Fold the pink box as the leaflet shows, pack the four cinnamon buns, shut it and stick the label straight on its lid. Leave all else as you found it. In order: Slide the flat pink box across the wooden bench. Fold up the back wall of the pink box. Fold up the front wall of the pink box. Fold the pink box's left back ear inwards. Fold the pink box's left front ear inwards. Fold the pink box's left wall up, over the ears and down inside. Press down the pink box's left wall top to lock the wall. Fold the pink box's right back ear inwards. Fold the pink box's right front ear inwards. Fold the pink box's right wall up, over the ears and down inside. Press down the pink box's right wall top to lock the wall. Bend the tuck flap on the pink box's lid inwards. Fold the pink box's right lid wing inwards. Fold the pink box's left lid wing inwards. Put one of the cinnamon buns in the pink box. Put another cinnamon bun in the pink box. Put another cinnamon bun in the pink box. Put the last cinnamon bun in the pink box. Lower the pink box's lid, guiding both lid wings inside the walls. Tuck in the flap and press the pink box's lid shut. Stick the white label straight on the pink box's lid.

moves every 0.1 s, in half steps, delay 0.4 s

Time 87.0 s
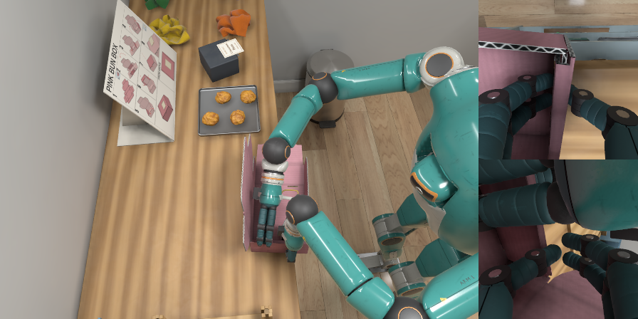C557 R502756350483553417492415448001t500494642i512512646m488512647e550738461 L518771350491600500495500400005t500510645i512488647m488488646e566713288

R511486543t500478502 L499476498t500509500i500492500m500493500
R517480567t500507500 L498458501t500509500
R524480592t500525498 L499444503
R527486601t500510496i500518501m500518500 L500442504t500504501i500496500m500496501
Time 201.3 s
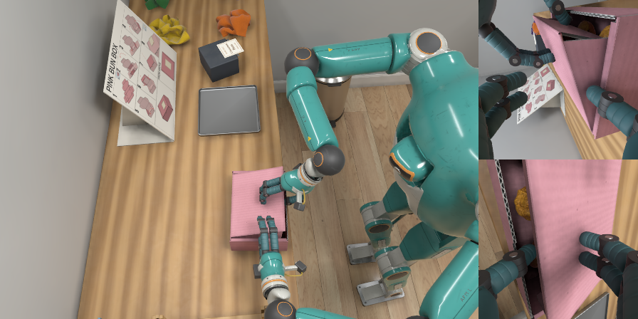C557 R510755377447585502415447503043t500469645i512530647m488529646e530702450 L501748353488527596488595472061t500538644i512460646m488460647e581742285

R503502498500500481500t500499499i500499499m500501500 L496500491t500534495
R503504498499500484500i500500499 L496500479t500530495
R503504498500500486500t500497500i500502500m500502500 L497506469496498498500t500523495
R506506498500500488500t500498500m500502500 L497508462492492488500t500517496
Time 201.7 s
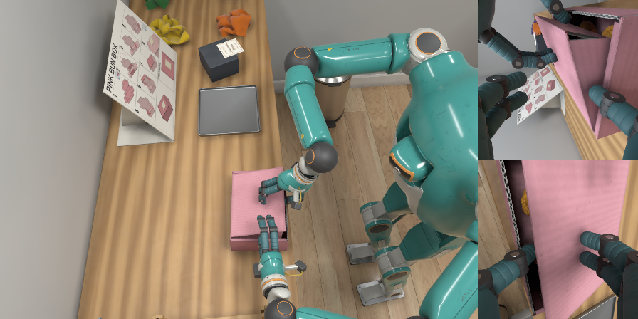C557 R510754377457590502410457503043t500470646i512530647m488530647e530702451 L501747353488527596488595472065t500542645i512460646m488460647e581742285

R506506498500500488500t500496500i500504501m500504500 L495492463490486480500t500493502i500504500m500504500
R506510498499498487500t500496500i500503500 L495492470482478469500t500473504i500512500m500512500
R506514498499498487500t500495500i500504500m500504500 L494494480477472458500t500473503i500512500m500512500
R507514500499500487500i500504500 L495496484474470452500t500480501i500512500m500512500e497436473
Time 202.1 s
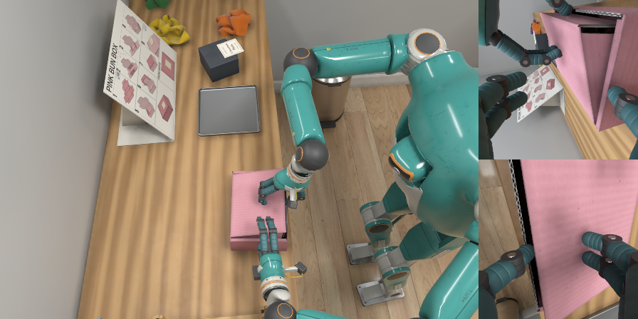C557 R511754377468595501405468504049t500467645i512533646m488533647e530703451 L500746350488529595489595470091t500567643i512460646m488460647e581740283

R506514498500500488500t500496500i500505500m500504500e500504500 L495498484473468451500t500489500i500512500m500512500
R504514500501500490500 L494496483476468451500t500492500i500512500m500512500
R502510499i500504500m500502500 L492494484476468451500t500488500i500511500m500511500
R500514500500500496500i500501500 L493498485475468450500t500488500i500505500m500505500
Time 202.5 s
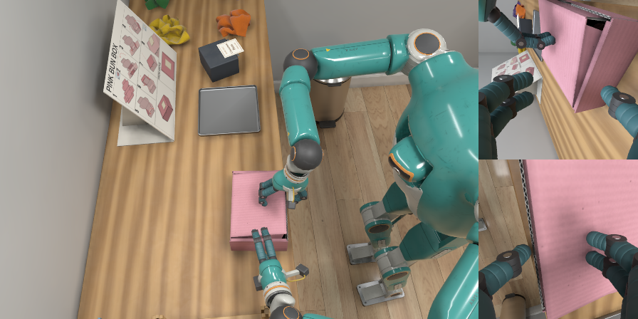C557 R513755377476597501403476503059t500462645i512537646m488538647e530704451 L499745343482543588515590459064t500549645i512469646m488468647e583732278

R498514501500500496500i500499500 L493496485474468452500t500488500i500504500m500504500
R500512500500500496500 L492498484474468452500t500488500
R500512500500500496500 L491498487477470453500t500488500m500502500
R500510500500500496500 L493498490481476463500t500498499i500503499m500504499
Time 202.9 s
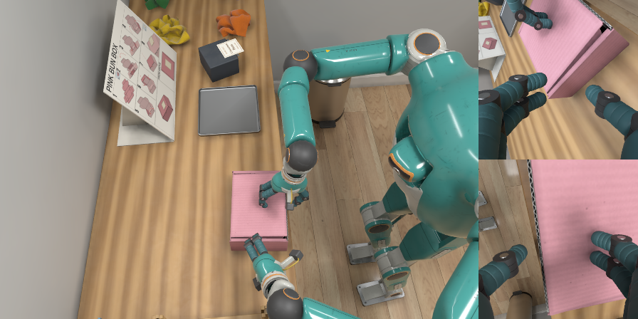C557 R514757377482598501402482504066t500458645i512542646m488542647e530705451 L498744340482565574555569452037t500536645i512482647m488482647e579719276

R500510500m500499500 L496498493485482474500t500489495i500510496m500511496
R500510500501500497500i500498500 L497502495490490485500t500498500i500501500m500501500
Lt500490497i500506498m500506498
Lt500485494i500510496m500510496
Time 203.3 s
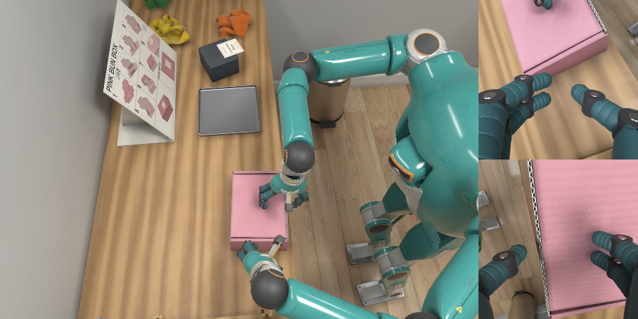C557 R514759377484599500401484504067t500458645i512542646m488542646e530706451 L496743336493582557584535459018t500520645i512486647m488485647e571709281

Ri500497501m500498500 Lt500502501i500497501m500497501
Lt500507504i500492503m500492503
Rm500498501
Rm500497501
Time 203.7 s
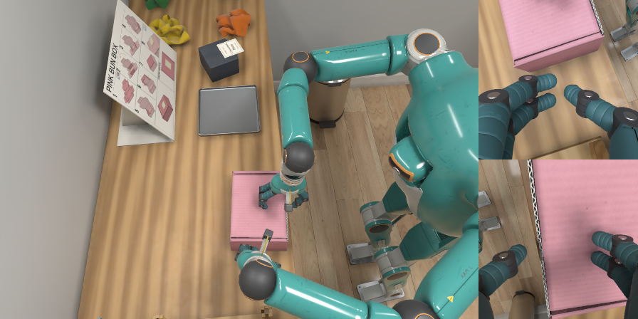C557 R514759377485599500401485504067t500458645i512542646m488542646e530706451 L496743335499587550591521465006t500514643i512491645m488491645e567706285

Ri500496501 L497502499
Lm500499500
L498502501502500499500
Rm500497500
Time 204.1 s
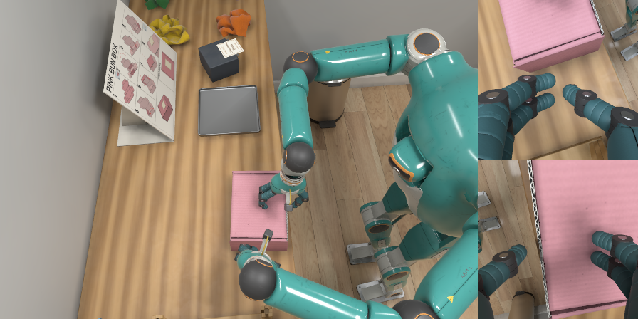C557 R514759377484599500401484504067t500458645i512542646m488542646e530706451 L496743335499587550591521465009t500514645i512488646m488488646e567707285

hold
R501506502i500496500
R501498502m500497500
R498484504502498499500t500508500i500491500m500491500
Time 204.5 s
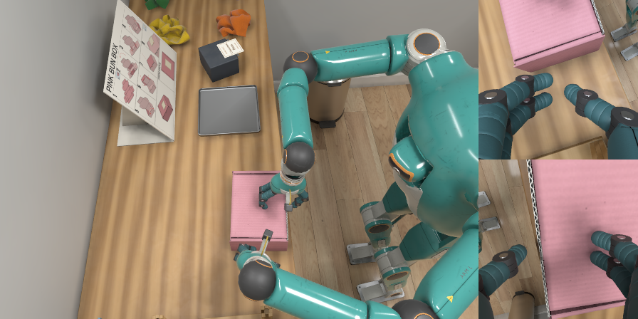C557 R514759377484599500401484504067t500458645i512542647m488542647e530706451 L496743335500586550591521465011t500515645i512487646m488487647e567707285

R490466511500496504500t500512500i500488500m500488500
R482456524498492511500t500512500i500488500m500488500
R474456541492488517500t500512500i500488500m500488500
R467458555480486520500t500503500i500499500m500499500
R464462569469486518500t500509498i500493498m500493498
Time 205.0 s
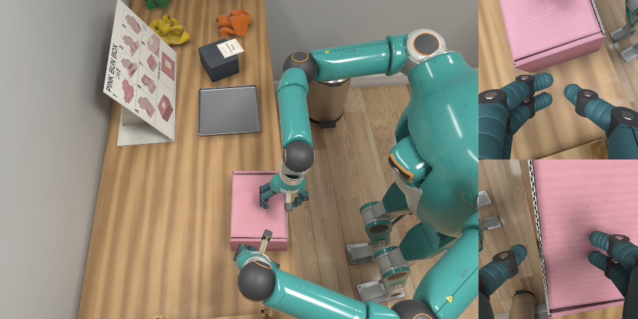C557 R514758377485599501401485503064t500458645i512540647m488540647e530705451 L496744335500586551591521465011t500515645i512487647m488486647e567707285

R465468578457486514500t500503500i500496500m500496500
R466472584448484512500t500504500i500495500m500495500e557524666
R466474587444484510500t500500501i500499501m500499501e577526662
R467472586442486509500t500513496i500490497m500491497
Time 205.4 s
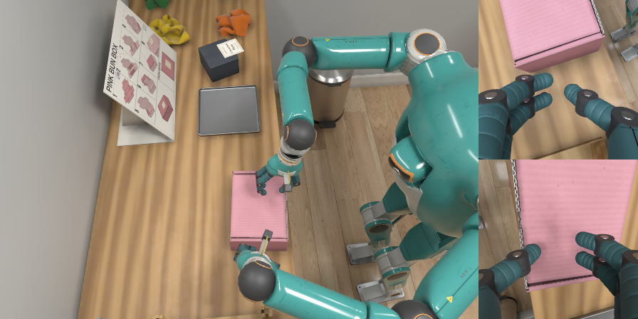C557 R508748385473596492404473497035t500473645i512526647m488526647e531701464 L496743335500586551591521465011t500515645i512487647m488486647e567707285

R470478574449488509500t500501500i500498500m500498500
R477480556462490508500t500508497i500493498m500493498
R483490533477494505500t500495502i500503501m500503501
R492496513i500503501
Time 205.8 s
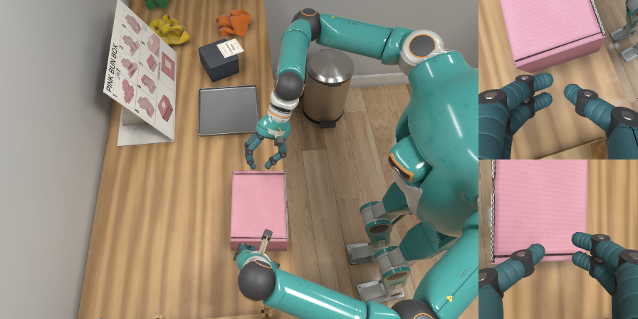C557 R500740401468583455407463498027t500477645i512522647m488522647e542706498 L496743335500586551591521465011t500515645i512487647m488486647e567707285

hold
hold
hold
L500500500
